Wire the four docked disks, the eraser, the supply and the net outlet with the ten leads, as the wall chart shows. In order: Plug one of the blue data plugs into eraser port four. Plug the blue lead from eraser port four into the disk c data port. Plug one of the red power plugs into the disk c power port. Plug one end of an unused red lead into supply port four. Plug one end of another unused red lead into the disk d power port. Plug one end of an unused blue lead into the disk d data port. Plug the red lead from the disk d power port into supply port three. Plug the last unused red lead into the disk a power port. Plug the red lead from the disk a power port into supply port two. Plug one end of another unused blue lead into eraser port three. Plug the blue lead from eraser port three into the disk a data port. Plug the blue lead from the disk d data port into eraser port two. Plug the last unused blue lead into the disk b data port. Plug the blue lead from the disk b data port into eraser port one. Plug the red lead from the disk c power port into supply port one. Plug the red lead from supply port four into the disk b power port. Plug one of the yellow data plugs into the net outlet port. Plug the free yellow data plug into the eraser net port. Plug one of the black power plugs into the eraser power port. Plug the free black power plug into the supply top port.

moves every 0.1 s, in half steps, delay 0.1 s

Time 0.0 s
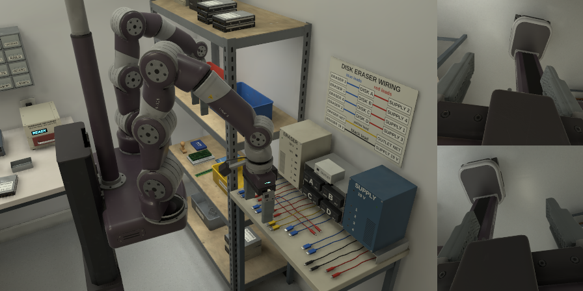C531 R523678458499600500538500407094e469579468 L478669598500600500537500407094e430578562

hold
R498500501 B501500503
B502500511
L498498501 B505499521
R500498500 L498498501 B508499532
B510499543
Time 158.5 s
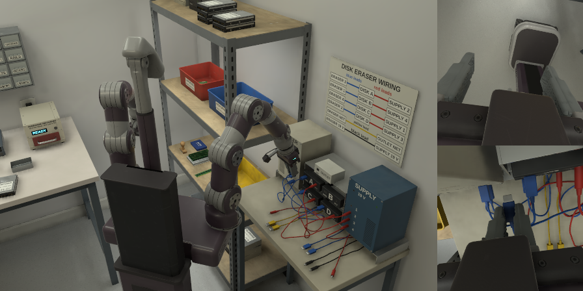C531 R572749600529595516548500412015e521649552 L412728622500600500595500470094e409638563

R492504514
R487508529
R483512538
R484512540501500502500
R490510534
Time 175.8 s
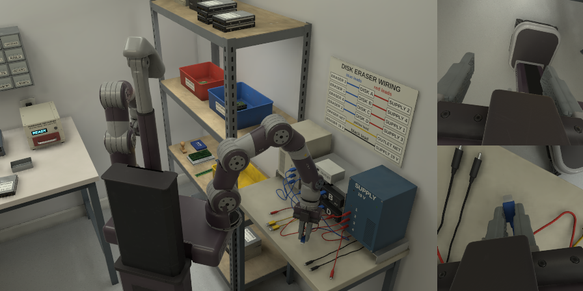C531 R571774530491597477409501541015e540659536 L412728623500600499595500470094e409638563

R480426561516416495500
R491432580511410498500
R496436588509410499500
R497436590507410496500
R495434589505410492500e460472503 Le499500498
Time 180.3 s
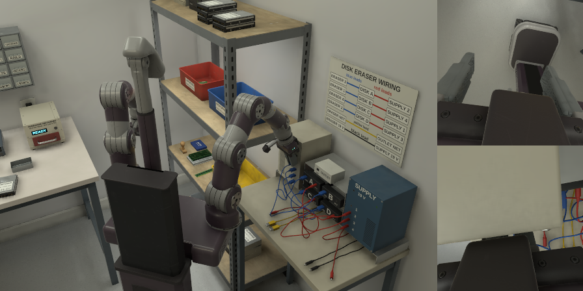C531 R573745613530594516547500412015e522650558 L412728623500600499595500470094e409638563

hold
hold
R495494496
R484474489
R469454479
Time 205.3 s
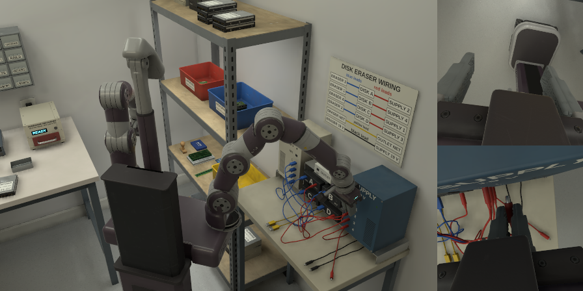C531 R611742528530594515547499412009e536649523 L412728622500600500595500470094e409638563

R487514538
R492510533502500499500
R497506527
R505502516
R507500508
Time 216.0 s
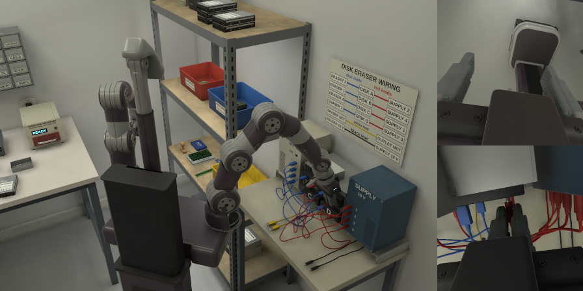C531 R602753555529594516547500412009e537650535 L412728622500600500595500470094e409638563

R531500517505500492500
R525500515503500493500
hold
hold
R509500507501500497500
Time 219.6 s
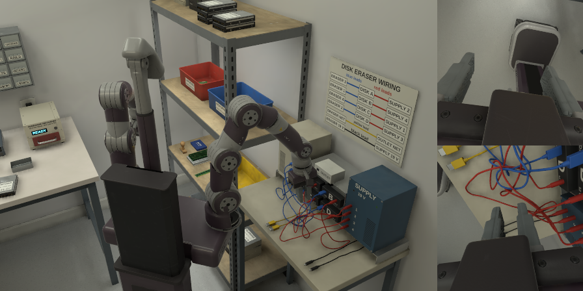C531 R572746551510599501591490540021e518642533 L412728622500600500595500470094e409638563

R445538514486412515500
R452536517487412517500
R457534518490412518500
R462536518492410518500
R466536520494410522500
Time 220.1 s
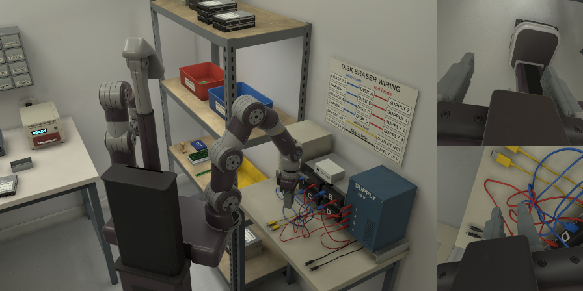C531 R560756555499600492535508594021e521644538 L412728622500600500595500470094e409638563

R467542519495412524500
R470546520496414528500
R473562509495428531500
R477580497491450536500
R482582490491472528500
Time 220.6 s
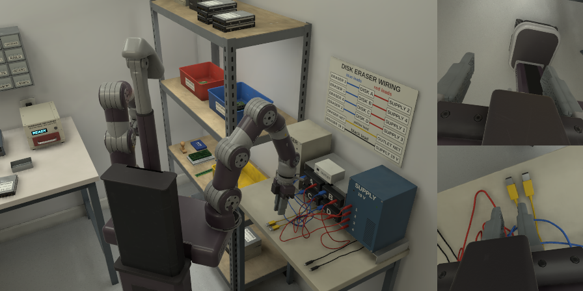C531 R552769559483597481461512591021e532652549 L412728622500600500595500470094e409638563

R490570492495488515500
R497544495499498505500
R498516497
hold
hold
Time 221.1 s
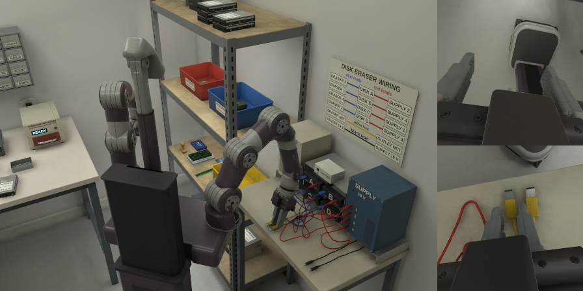C531 R550782558474593475452510587021e544664558 L412728622500600500595500470094e409638563

R500500500
R497506499499502498500
R496514498
R498514497
R501512497
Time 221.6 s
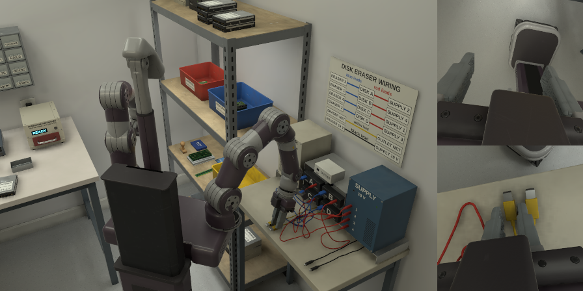C531 R550784558474593475453511588021e544665558 L412728622500600500595500470094e409638563

R499506498502500499500
hold
hold
R499500498
R499500498500500500478
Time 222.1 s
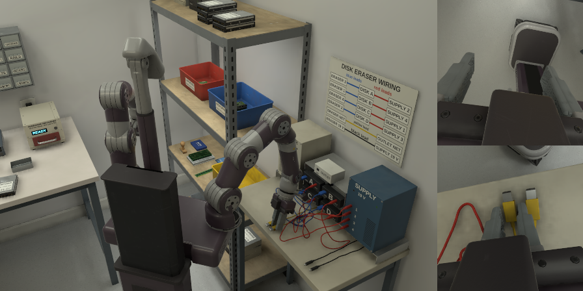C531 R550785558475594475453510588021e545666558 L412728622500600500595500470094e409638563

hold
hold
hold
R497494499
R497468499501502497500
R497438499502508492500
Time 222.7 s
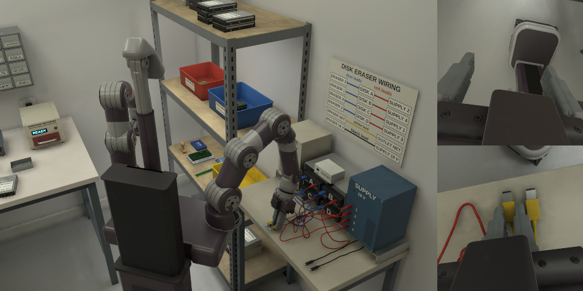C531 R550784558475594475453511588015e545666558 L412728622500600499595500470094e409638563

R498416501509526476500
R500412504514550461500
R509420507510572462500
R518430508506586471500
R526440508504590479500
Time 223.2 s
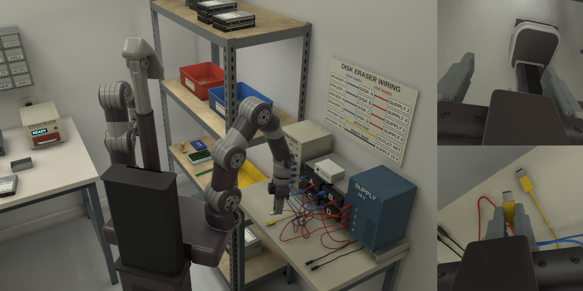C531 R551764559493599489495511599015e527649546 L412728622500600500595500470094e409638563

R529442506504592484500
R530440503507594484500
R529440502509592483500
R533446504511592484500
R540454509515592486500
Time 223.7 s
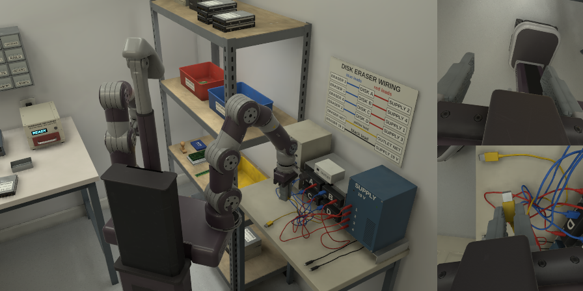C531 R559749560504600497571499570015e516643537 L412728622500600499595500470094e409638563

R548460514516592488500
R550462517517592490500
R551466516520592491500
R553466515523594491500
R552466513526592494500
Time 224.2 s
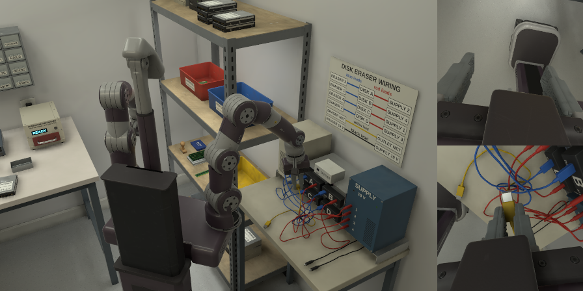C531 R571739564514599505599486493015e514641535 L412728622500600500595500470094e409638563

R549466513527590495500
R547468509528588497500
R545468508528584497500
R538472505525572499500
R527480503519554500500
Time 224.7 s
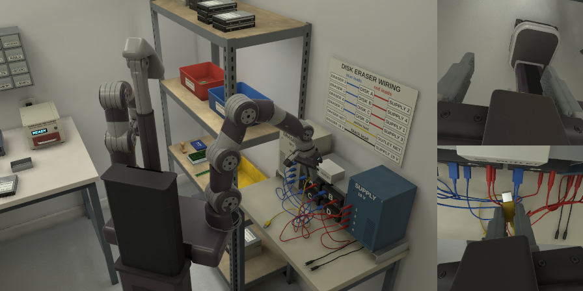C531 R584731567525596513563494423015e515641534 L412728622500600500595500470094e409638563

R514488501512532500500
R503496501
hold
hold
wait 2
R493504516
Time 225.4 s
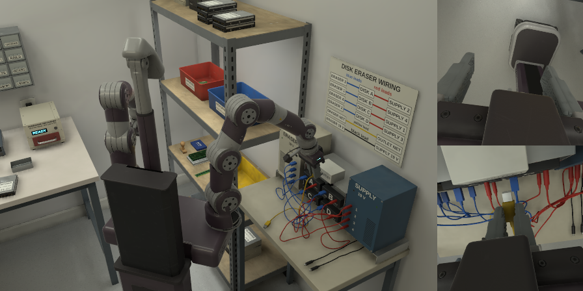C531 R587730568527595515547500412015e516641534 L412728622500600500595500470094e409638563

R487510533499500503500
R483514542498498504500
R485514541498498504500
R491512536499500503500
R497508527
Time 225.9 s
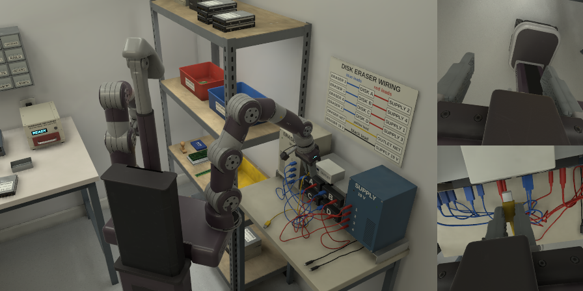C531 R584732576525596513547499412015e518642538 L412728622500600500595500470094e409638563

R503504517
R507500508
R510498506
R512496505
R516498507
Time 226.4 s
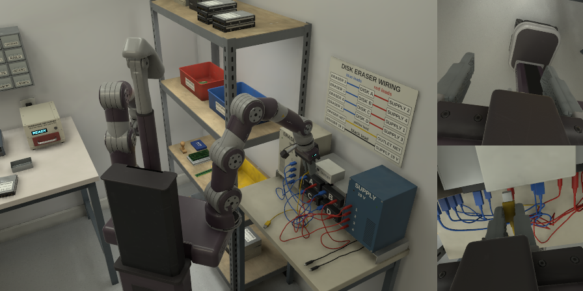C531 R585734580525596513547500412015e521644540 L412728622500600500595500470094e409638563

R522498510501500497500
R527500514503500493500
R537502520
R539502519506500490500
hold
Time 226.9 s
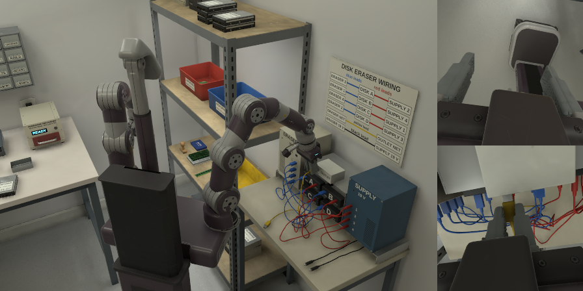C531 R587734581524596513547500412015e524645542 L411728622500600500595500470094e409638563

hold
hold
R507500503501500497500
R496500498498500501500
R493500497499500503500
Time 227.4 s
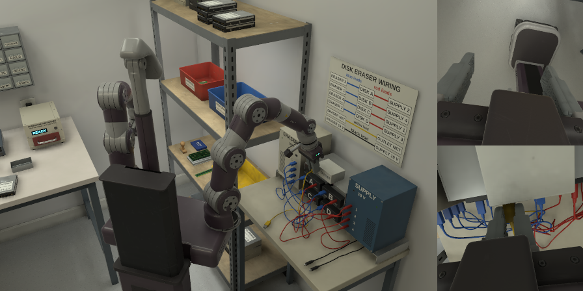C531 R589734582526596514547500412015e524645542 L411728622500600500595500470094e409638563

hold
hold
R495500499498500501510
R495500499498500501507
R493494497499502503500
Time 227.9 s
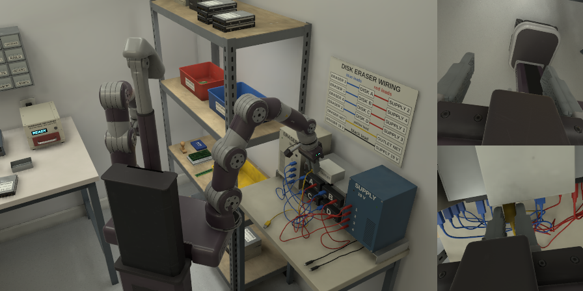C531 R589734582525596513547500412025e523645542 L412728622500600500595500470094e409638563

R483476494500510504500
R465458493504524507500
R444468496505550513500
R431490501507576519500
R431514497508590521500
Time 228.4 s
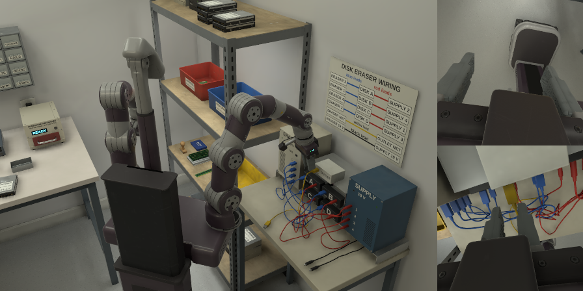C531 R584729581523597512536503407022e518642539 L412728622500600499595500470094e409638563

R436530489507592519500
R439546476504592519500
R442556469503592517500
R446558464501594513500
R448560463500596512500
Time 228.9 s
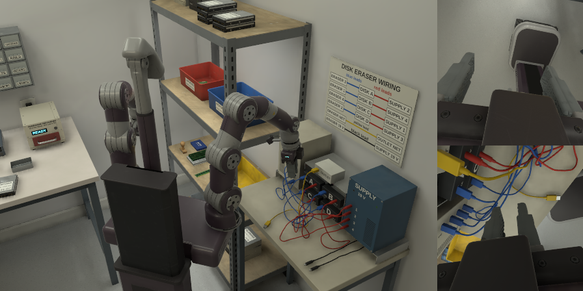C531 R566737577511599501451507413022e514642539 L412728622500600499595500470094e409638563

R453562463499594510500
R459560466498594508500e520506514
R464558468494594506500e526510520
R468560470491594505500e532516523
R468568473487592505500e540526532
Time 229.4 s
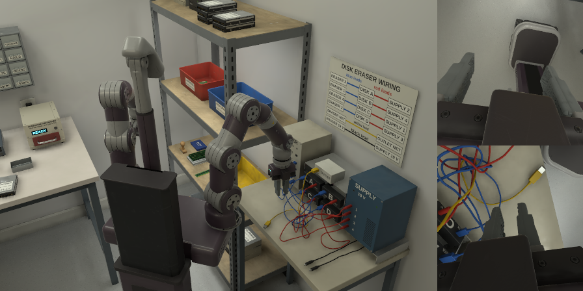C531 R554753568501600493402500481022e518644542 L412728622500600500595500470094e409637563

R463574478482588508500e552536544
R456584489473572514500e564554564
R455588499469554518500e569572578
R467578503477532516500e558568566
R482560501489514509500e539552542
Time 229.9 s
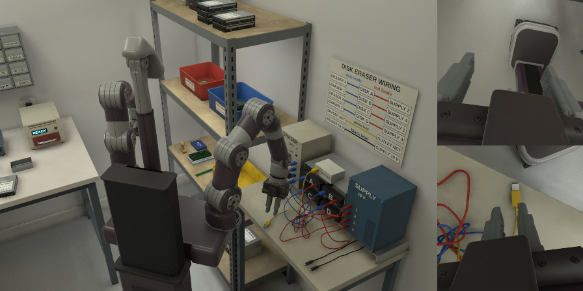C531 R545771564485597480411495545022e532656557 L412728622500600500595500470094e409638563

R492534498e519528521
Re506510506
hold
hold
R501506497501500497500
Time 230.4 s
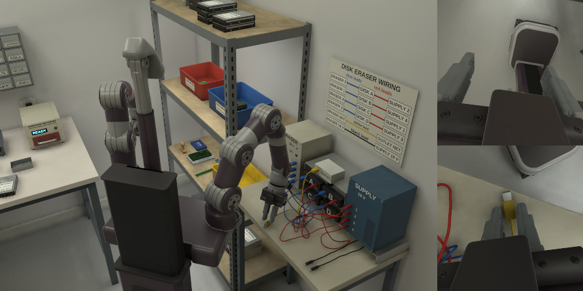C531 R542782564477594474416494554022e537663562 L412728622500600500595500470094e409638563

R501514497501502497500
R499516498
R500512500
R499506498
hold
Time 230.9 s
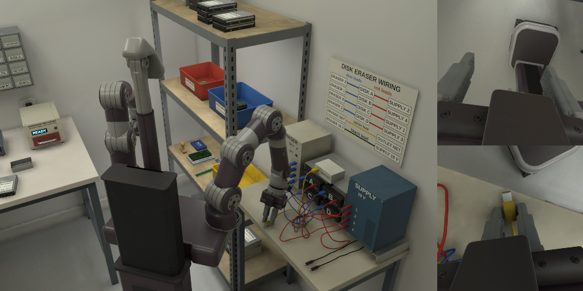C531 R542785564478594474417495555022e539665563 L412728622500600499595500470094e409638563

hold
hold
hold
R500500500500500500478
hold
hold
